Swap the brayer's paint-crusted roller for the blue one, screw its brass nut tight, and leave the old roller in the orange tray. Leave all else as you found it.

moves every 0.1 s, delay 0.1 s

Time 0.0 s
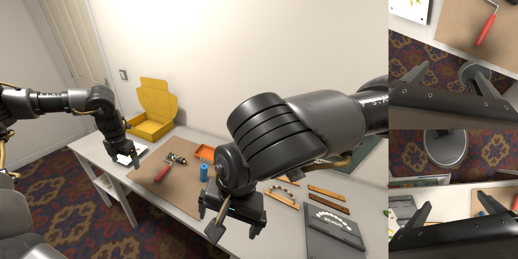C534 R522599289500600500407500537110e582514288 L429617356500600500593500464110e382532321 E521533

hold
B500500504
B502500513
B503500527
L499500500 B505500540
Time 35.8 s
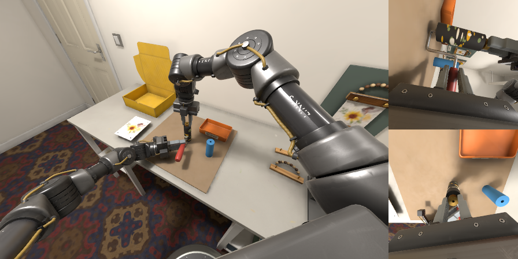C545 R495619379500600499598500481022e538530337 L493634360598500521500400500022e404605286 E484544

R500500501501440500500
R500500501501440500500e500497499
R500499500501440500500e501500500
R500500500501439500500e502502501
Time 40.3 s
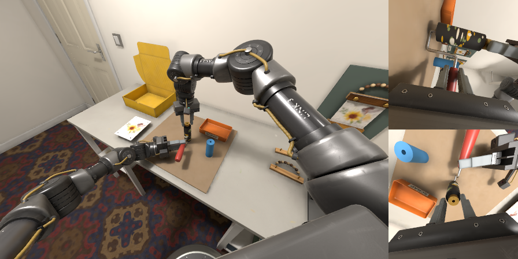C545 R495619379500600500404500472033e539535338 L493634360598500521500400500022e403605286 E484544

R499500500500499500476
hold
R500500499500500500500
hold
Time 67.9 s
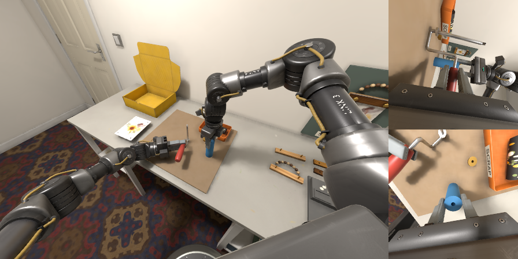C545 R523631356500600500558500581037e575535341 L493634360598500521500400500022e404605286 E484544

hold
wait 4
R500491500
R499482501
R495470504
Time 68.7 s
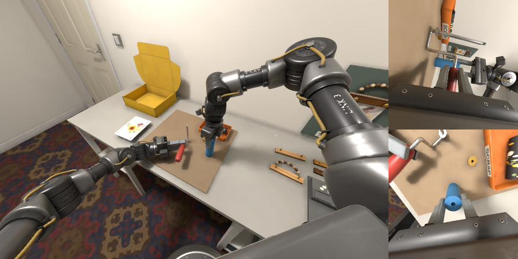C545 R523629356500600500558500581037e575534340 L493634360598500521500400500022e404605286 E484544

R490463508
R482456514
R476456519
R471456522
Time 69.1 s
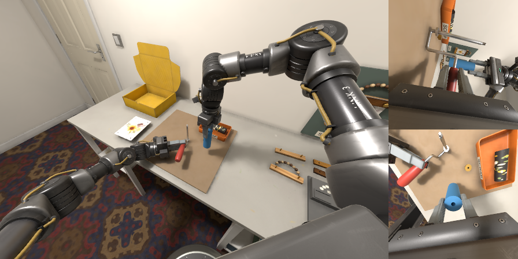C545 R518614360500600500559500581037e572526339 L493634360598500521500400500022e404605286 E484544

R469459524e459472489
R469463524e455472486
R472469523e456481487
R477479519
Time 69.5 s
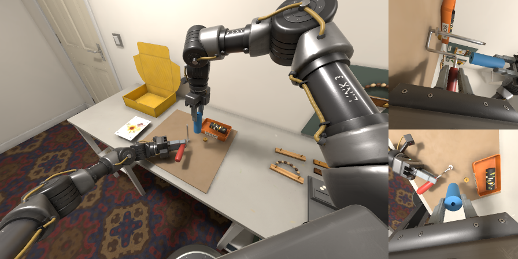C545 R506598370500600500559500581037e557515335 L493634360598500521500400500022e404605286 E484544

R483490514
R492497507
R498499502
hold
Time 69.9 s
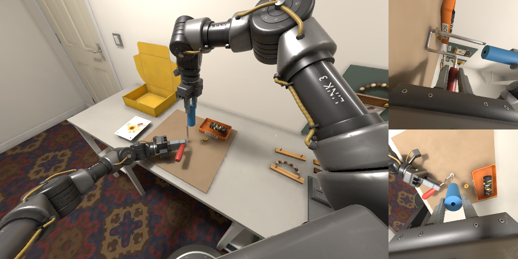C545 R500594375500600500558500581037e545513332 L493634360598500521500400500022e404605286 E484544

hold
hold
hold
hold
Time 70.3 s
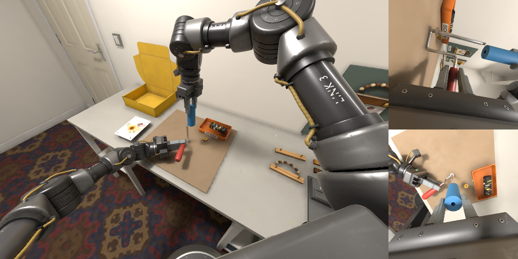C545 R500594375500600500558500581037e545513332 L493634360598500521500400500022e404605286 E484544

hold
R493502505
R487504510500500501500
R485508511
R489509508
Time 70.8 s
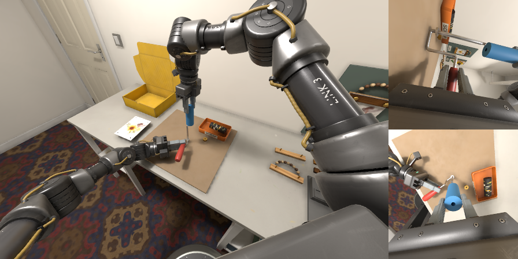C545 R497595377500600500558500581037e541515332 L493634360598500521500400500022e403605286 E484544

R494510503
R499509501500500500500
R501510499
R500509500
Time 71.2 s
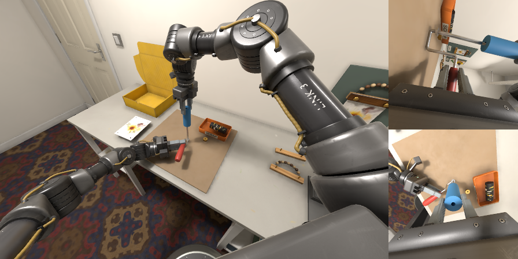C545 R495599379499600500558500581037e538519333 L493634360598500521500400500022e404605286 E484544

R500506499
hold
hold
hold
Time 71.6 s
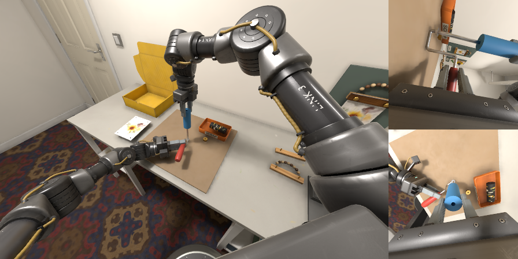C545 R495602379500600500558501581037e538520333 L493634360598500521500400500022e404605286 E484544

R500499500
R500500500
R500507500
R500515500
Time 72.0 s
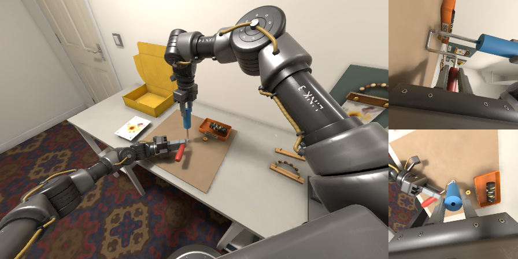C545 R495602379499600500558501581037e538520333 L493634360598500521500400500022e404605286 E484544

R500524500
R500529500
R500533500
R500532499
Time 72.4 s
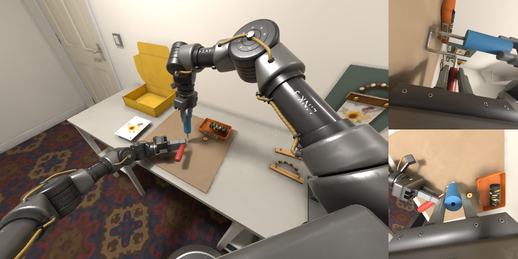C545 R495612379500600500558501581037e538526335 L493634360598500521500400500022e404605286 E484544

R500528499
R500524499
R499518500
R499513499500500500513
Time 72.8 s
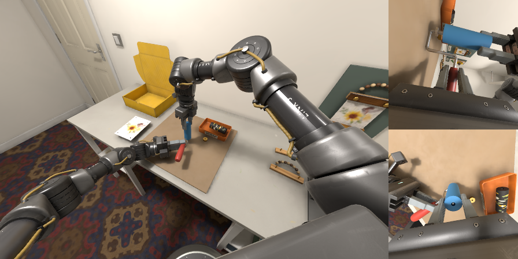C545 R495624379500600500558501581037e538533338 L493634360598500521500400500022e403605286 E484544

R500506499
hold
hold
hold
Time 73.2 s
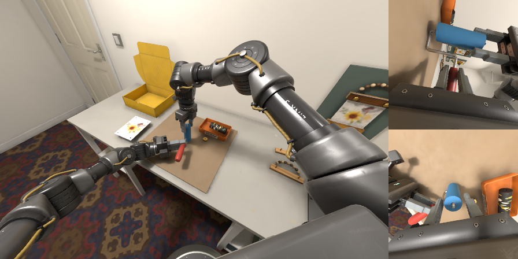C545 R495626379500600500558501581050e538536338 L493634360598500521500400500022e404605286 E484544

hold
R500490500
R500479500500500500496
R501470500500502500500
R503469499500505500500
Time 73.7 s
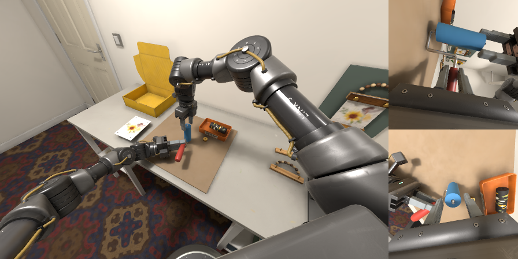C545 R495621379500600500559501581050e538533337 L493634360598500521500400500022e404605286 E484544

R510477501500510500500
R517489501500515500500
R523502502499519500500
R525510502500520500500
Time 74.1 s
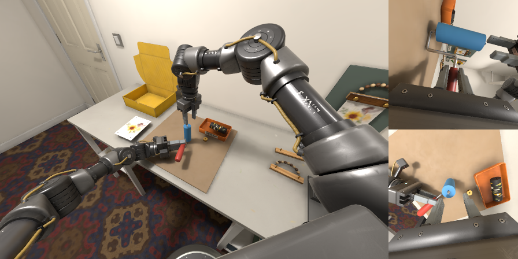C545 R500613379499600500571500571046e543528337 L493634360598500521500400500022e404605286 E484544

R524516502500520500500
R522518502500520500500
R520520502500520500500
R519521501500520499500
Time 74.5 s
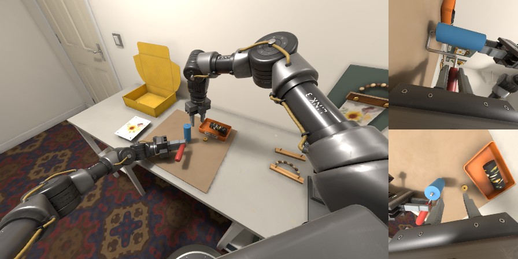C545 R509620380499600500588501548046e552532340 L493634360598500521500400500022e403605286 E484544

R517522501500520499500
R515523501500520500500
R514525501500520500500
R512526501500519500500
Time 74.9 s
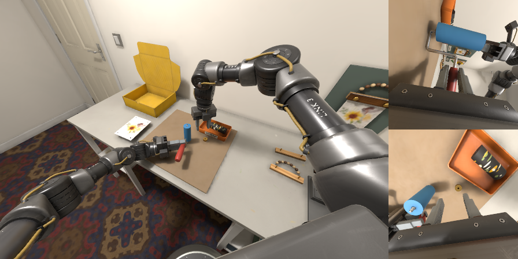C545 R516629381500600500598500521046e559538342 L493634360598500521500400500022e404605286 E484544

R509525500500519500500
R506523500500517500500
R503518500500513500500
R502513500500509500500
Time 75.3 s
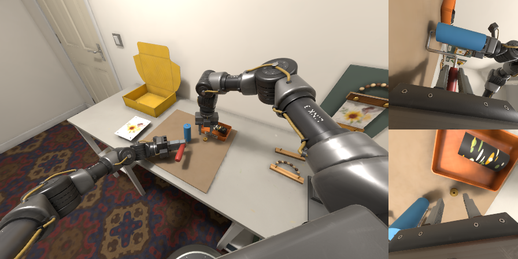C545 R519639381500600500600500496046e562546343 L493634360598500521500400500022e403605286 E484544

R501506500500505500500
hold
hold
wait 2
R500505499500500500496
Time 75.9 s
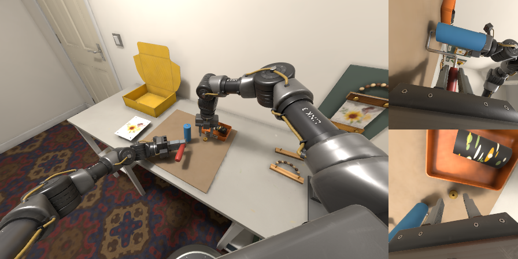C545 R519641381500600500600500490046e562549343 L493634360598500521500400500022e404605286 E484544

R500511499
R500516499
R500517500
R500516500
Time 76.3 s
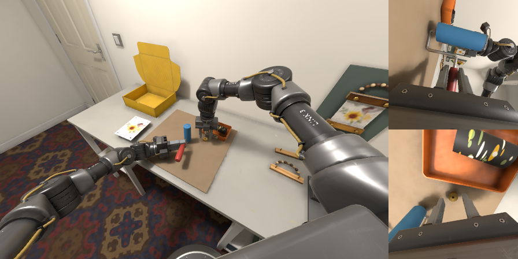C545 R519646381500600499600500490042e561552343 L493634360598500521500400500022e403605286 E484544

R500512500
R499507499
hold
hold
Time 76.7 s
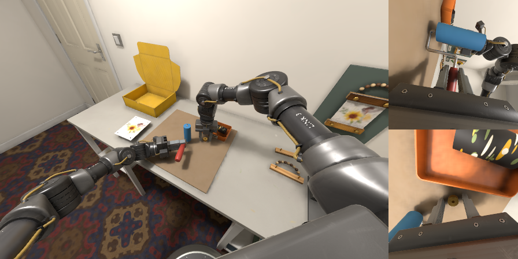C545 R519650381500600500600500490042e560555343 L493634360598500521500400500022e403605286 E484544

R500499500501500500467
hold
R500499500500500500500
hold
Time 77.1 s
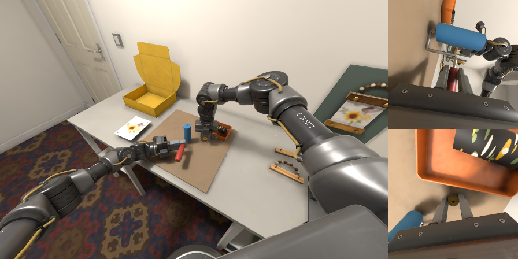C545 R519650381500600500600500490024e561555343 L493634360598500521500400500022e403605286 E484544

hold
hold
R500493499500499500500
R500486499500496500500e502486501
R498482500500491500500
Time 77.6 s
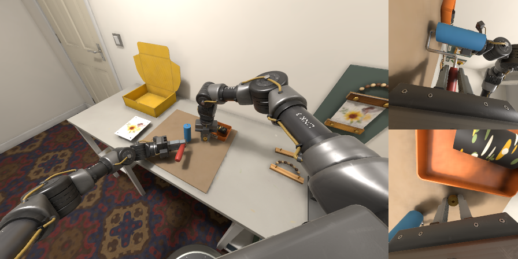C545 R519650381500600500600500490023e561555343 L493634360598500521500400500022e403605286 E484544

R496482499500486500500
R493483499500483500500
R493482499500481500500
R492483499500481500500
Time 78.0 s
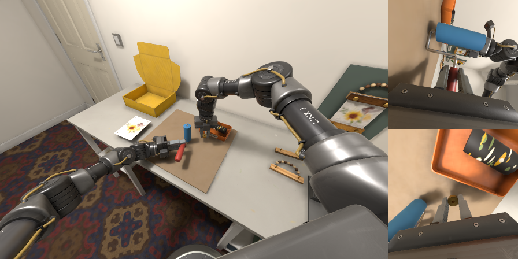C545 R518642381500600500600500508023e560548343 L493634360598500521500400500022e403605286 E484544

R491482499500481500500
R491483499500481500500
R491483499500480500500
R491484499500481500500
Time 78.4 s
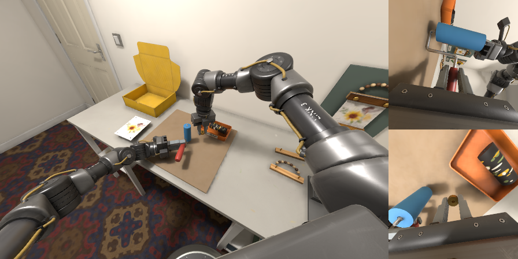C545 R514635380500600500594500534023e557542342 L493634360598500521500400500022e403605286 E484544

R490483498500481500500
R490483498500481500500
R490483499500481500500
R490484499500481500500
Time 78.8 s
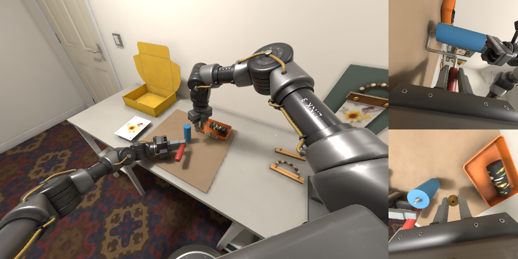C545 R510629380500600500581500558023e554537341 L493634360598500521500400500022e403605286 E484544

R489483499500481500500
R490484498500480500500
R490484499500481500500
R489484498500481500500
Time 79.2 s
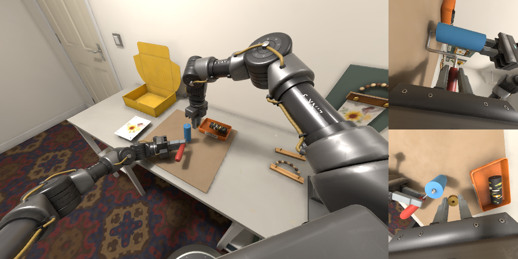C545 R506622380500600500563500578023e550531339 L493634360598500521500400500022e404605286 E484544

R489484499500481500500
R489484498500481500500
R489484499500481500500e490493496
R489485499500482500500
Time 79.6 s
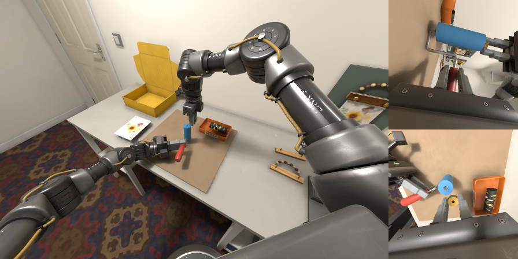C545 R502616379500600500539500592023e545526337 L493634360598500521500400500022e404605286 E484544

R489489498500484500500
R491493499500488500500
R494496499500491500500
R497498500500495500500
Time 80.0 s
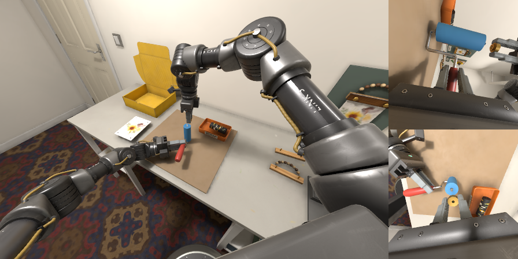C545 R497612379500600500518500598023e541525336 L493634360598500521500400500022e404605286 E484544

hold
hold
hold
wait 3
R497506500
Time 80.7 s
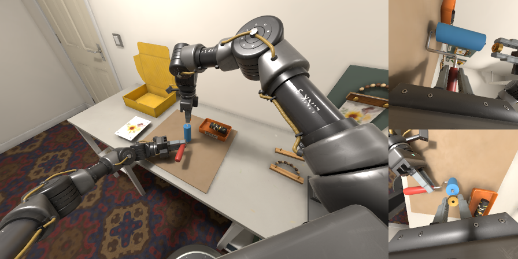C545 R497611379500600500514500599023e540524335 L493634360598500521500400500022e404605286 E484544

R495512500
R495515500
R497513500
R499510500
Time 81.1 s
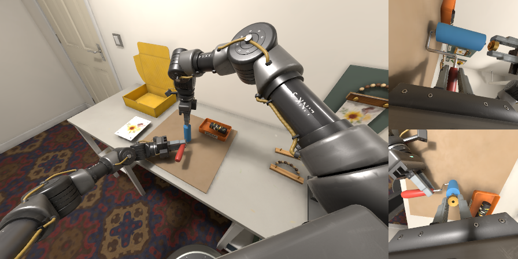C545 R495616379500600500514500599023e538527336 L493634360598500521500400500022e404605286 E484544

R500507500
R500506500
R500505500
R500503500
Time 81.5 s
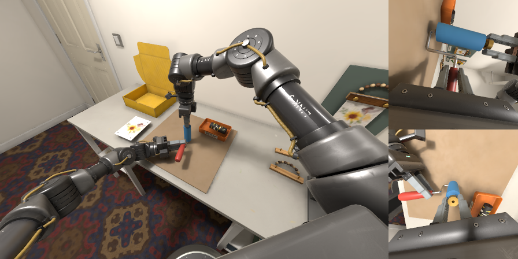C545 R495619379500600500514500599023e538529336 L493634360598500521500400500022e404605286 E484544

hold
R501501499
hold
hold
hold
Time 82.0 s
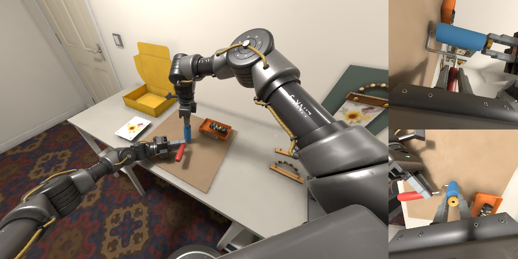C545 R495619379500600500514500599023e538530337 L493634360598500521500400500022e404605286 E484544

R500501500499520500500
R500501500499540500500
R500501500500553500500
R500501499500558500500
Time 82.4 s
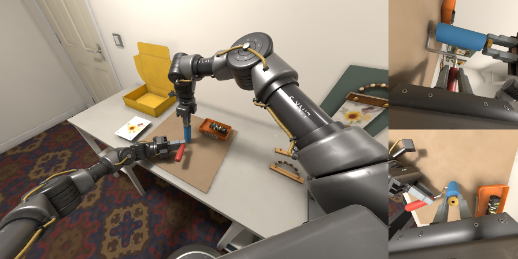C545 R495619379500600500546500589023e538532337 L493634360598500521500400500022e404605286 E484544

R501501499500561500500e502509503
R500501500499560500500e500505501
R500501500499560500500e499502500
R500501500500560500500e498500500
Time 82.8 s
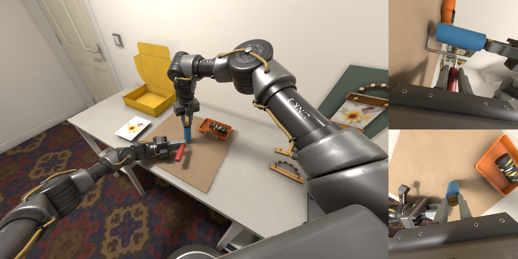C545 R495619379500600500596501526023e539535338 L493634360598500521500400500022e404605286 E484544

R500501499500561500500e500499500
R500501500500560500500
R500501500500561500500e500503501
R500501500499560500500e500500500
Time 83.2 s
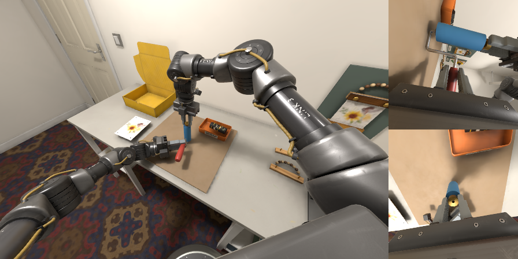C545 R495619379500600500584500445023e539535338 L493634360598500521500400500022e403605286 E484544

R500501500500559500500e500496499
R500501500500559500500e500499500
R500501500500560500500e500500500
R500501500500560500500e500503501
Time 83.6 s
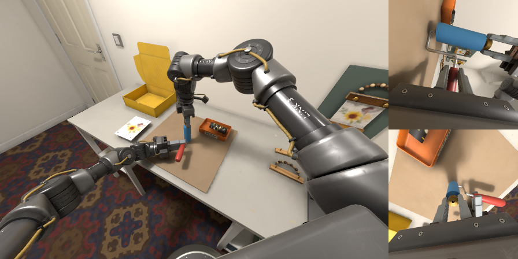C545 R495619379500600500516500401023e539535338 L493634360598500521500400500022e404605286 E484544

R500501500500560500500e499500500
R500501500500560500500e500500500
R501501500500560500500e501502501
R500501500500558500500e502503501
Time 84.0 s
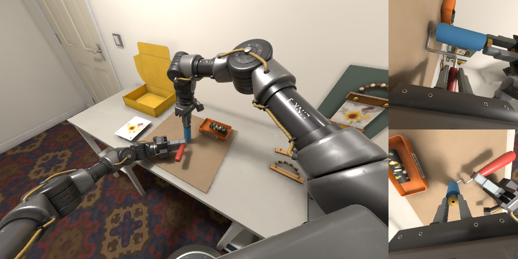C545 R495619379500600500438500422023e539535338 L493634360598500521500400500022e404605286 E484544

R501501500500550500500
R500501500500539500510
R500501500500522500500
R500501500500509500500
